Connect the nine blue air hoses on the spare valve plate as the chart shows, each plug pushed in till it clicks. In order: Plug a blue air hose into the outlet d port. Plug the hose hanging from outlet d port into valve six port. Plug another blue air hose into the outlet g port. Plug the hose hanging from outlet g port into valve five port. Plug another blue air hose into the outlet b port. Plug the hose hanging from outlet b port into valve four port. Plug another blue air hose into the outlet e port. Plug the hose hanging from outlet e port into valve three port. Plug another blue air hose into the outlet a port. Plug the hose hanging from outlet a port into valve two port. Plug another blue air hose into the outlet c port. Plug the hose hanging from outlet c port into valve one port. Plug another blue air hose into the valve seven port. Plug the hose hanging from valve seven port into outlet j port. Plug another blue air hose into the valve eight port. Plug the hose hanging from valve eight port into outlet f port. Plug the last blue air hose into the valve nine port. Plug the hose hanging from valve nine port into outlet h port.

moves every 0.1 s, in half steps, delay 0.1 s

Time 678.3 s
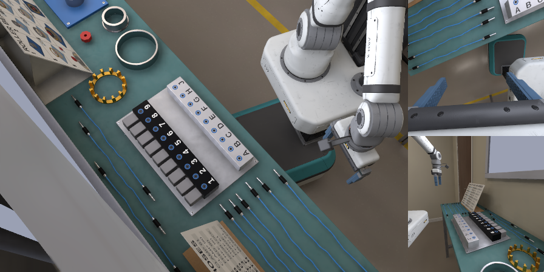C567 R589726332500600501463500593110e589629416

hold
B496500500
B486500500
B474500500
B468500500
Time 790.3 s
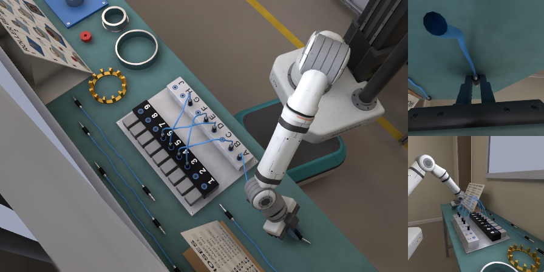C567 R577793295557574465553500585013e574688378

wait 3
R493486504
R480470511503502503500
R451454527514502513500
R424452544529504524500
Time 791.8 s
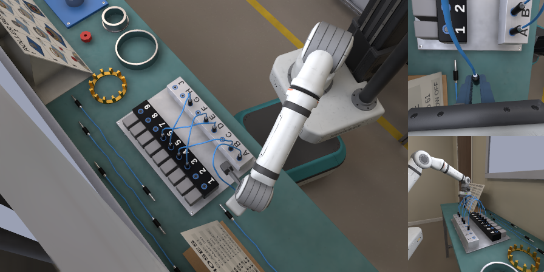C567 R530772322492596527572486568013e575684383

R378460565544510561500
R397474557534506547500
R431502538522504530500
R466522519512502516500
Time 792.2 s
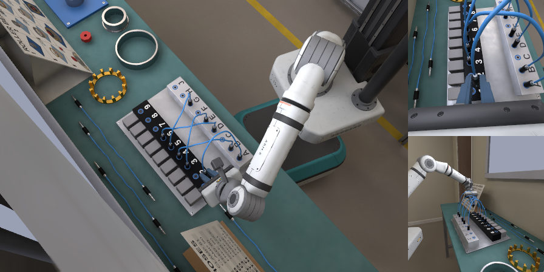C567 R506765335460573556580497561013e571689378

R489522507
hold
hold
hold
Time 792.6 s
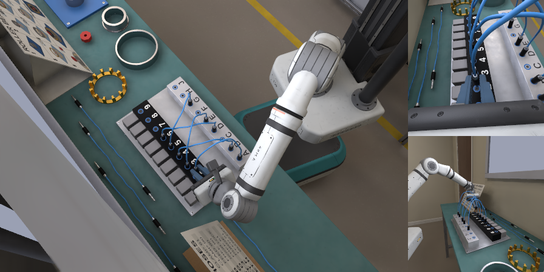C567 R502768337456566560580500560013e569691377

hold
R501506496
R500514494500500502500
R500516494
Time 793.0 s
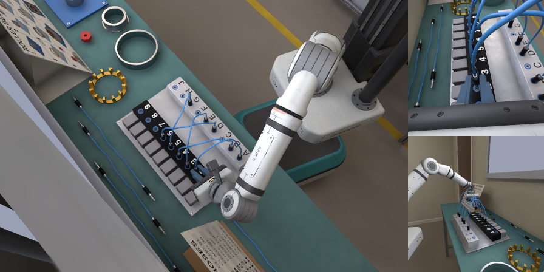C567 R502769337455566560580500560013e569692376

R500512498
R500510500
R500512502
R500516502
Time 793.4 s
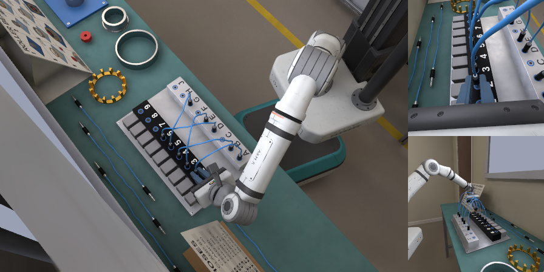C567 R502771336455566560580500560013e569693375

R500516500
R501514498
hold
hold
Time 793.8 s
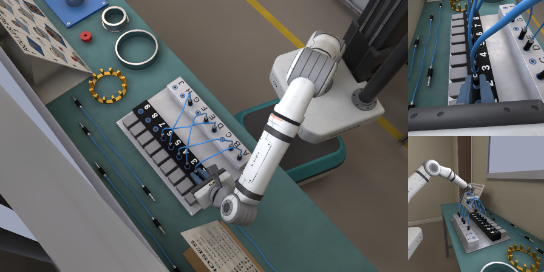C567 R501774337455566561580500560013e568694374

hold
hold
R502510500
R502520501
R500528502
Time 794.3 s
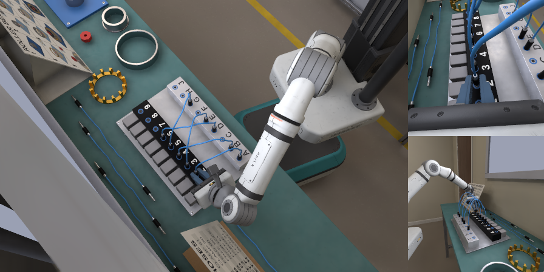C567 R502775337455566560580500560013e568694374

R500526500
R500530500
R500532500
hold
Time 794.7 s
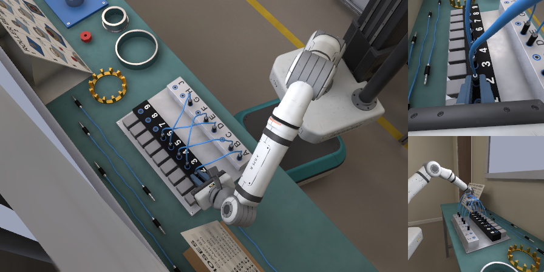C567 R502779337454565561580500560013e568695373

hold
R500508502
R500500502
R500498502
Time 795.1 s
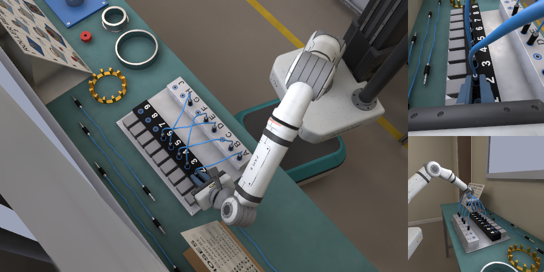C567 R501779337454565561580501560013e568696373

hold
hold
R502498501500500500514
R502498501500500500512
hold
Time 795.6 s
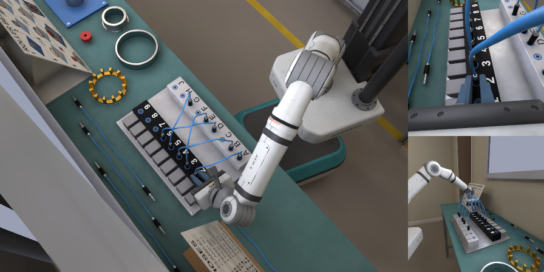C567 R501779337455566560580500560013e568695373

hold
hold
hold
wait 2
R509486487500500500496
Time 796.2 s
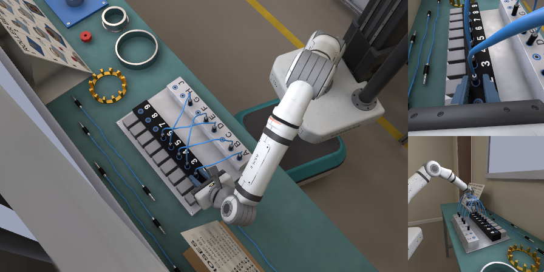C567 R502779337455566560580500560025e568695373

R520472474503496497500
R532470463512480481500
R535480460522460464500
R536488462532444453500
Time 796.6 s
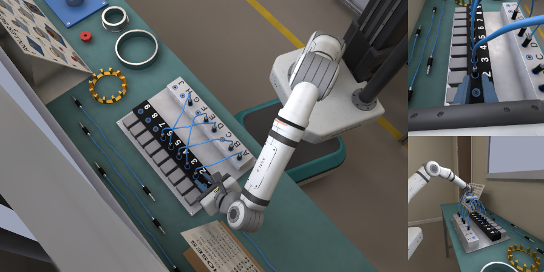C567 R506774331455567559574490567021e570695372

R534494465536436448500
R532498469538434445500
R528502472538432445500
R527502475536432448500
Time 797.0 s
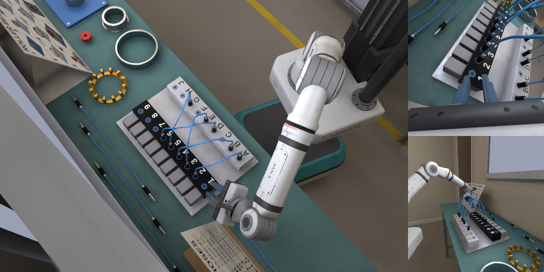C567 R513773324454569556527451583021e573695370

R527502475537432450500
R527502475537430450500
R525502477539428449500
R525502477539428451500
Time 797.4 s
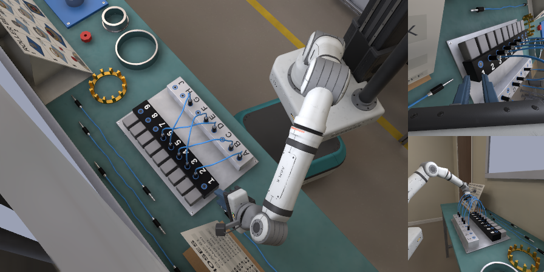C567 R518773319454572552467432565021e576695369

R525502477537428451500
R525504475538428453500
R525502475538428453500
R529504474538426455500
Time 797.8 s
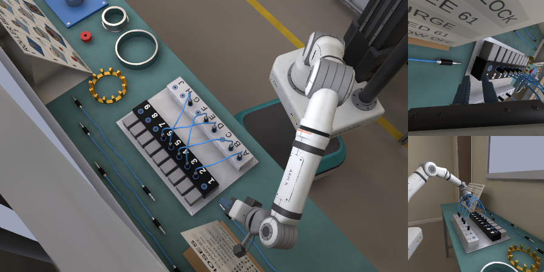C567 R523774314453575548422440518021e579695368

R529506474538426455500
R529506474539426457500
R530510472539424457500
R530516472537426460500
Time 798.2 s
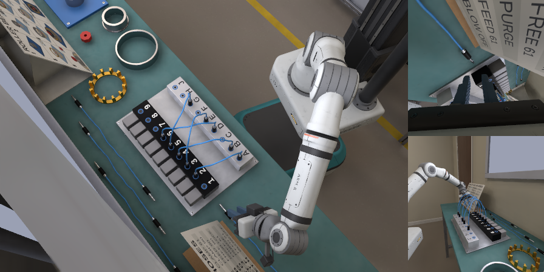C567 R529775309453577544413470460021e581696366

R525522475532432465500
R509532487523454476500
R497536503512478489500
R492526508503494497500
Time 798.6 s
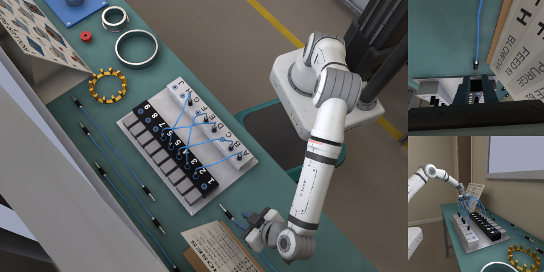C567 R533780305453579540434499425021e583698364

hold
hold
hold
R491514504500498500500
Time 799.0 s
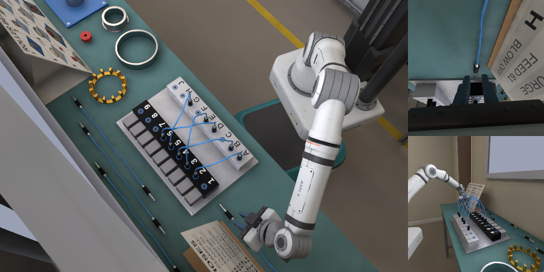C567 R532783306453579540435500424021e583698364

R484530510
R477542516
R476544518
R479536516
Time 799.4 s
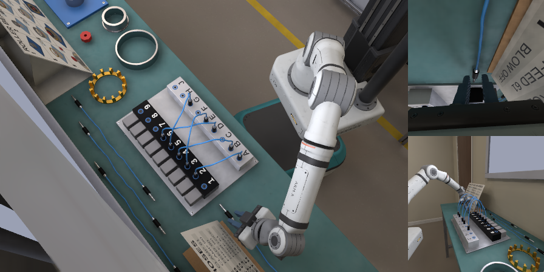C567 R529789308453579540435500424021e581699364

R486524512
R495510505
R499504502
R498502500500498498500
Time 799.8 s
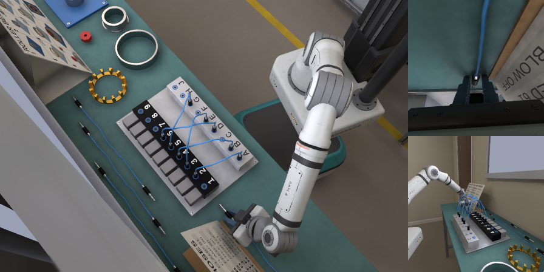C567 R527793310453579540435500424021e579700363

R498502500500498498479
R499502502500500500500
hold
hold
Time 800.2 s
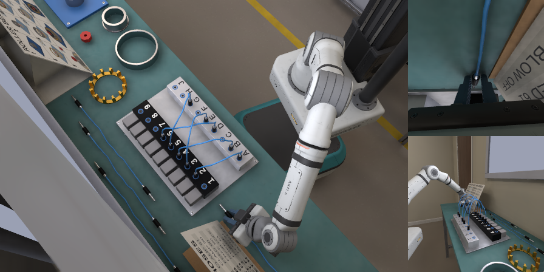C567 R527793310453579540436500423014e579700363

hold
hold
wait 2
R500488498
R500476498
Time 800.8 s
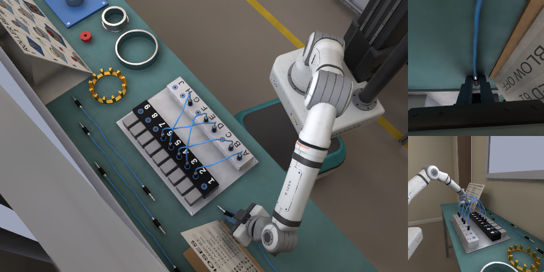C567 R526793310453579540436500424013e579700364

R500476500
hold
hold
hold
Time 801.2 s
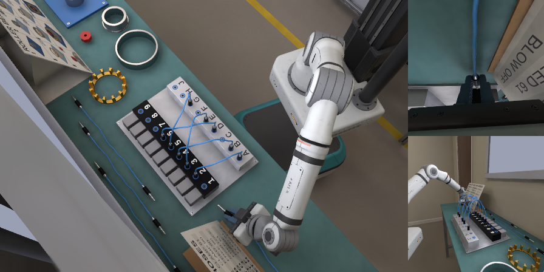C567 R526790310453579539436500423013e579699365

R498500499 B499500500
R493500498 B496500500
R488500495 B493500500
R484498494 B490500500
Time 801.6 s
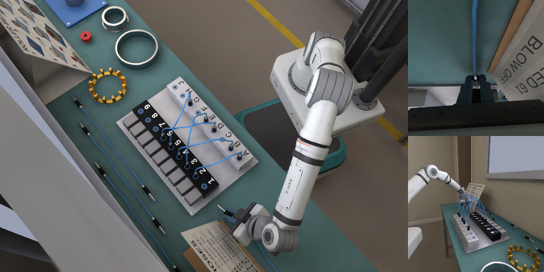C567 R526790310453579540436500424013e580700365

R477498491 B488500500
R475500492 B487500500
R475500490 B487500500
R477500491 B487500500
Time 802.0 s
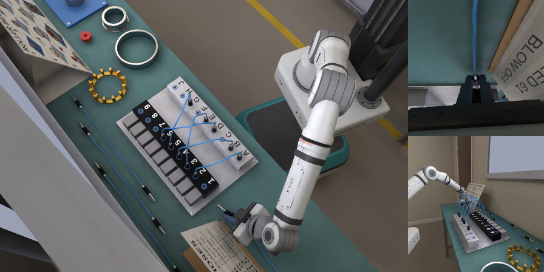C567 R526790310453579540436500424013e582701365

R482498492 B488500500
R486498495 B491500500
R491500496
hold
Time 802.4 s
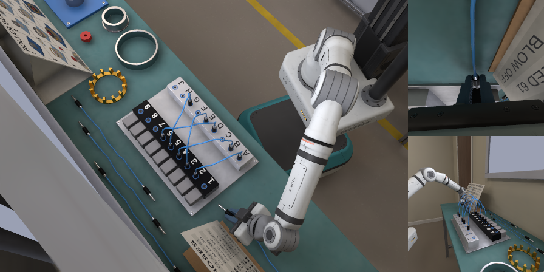C567 R527790310453579540436500423013e584704366

hold
hold
R505480497
R512460497494502500500
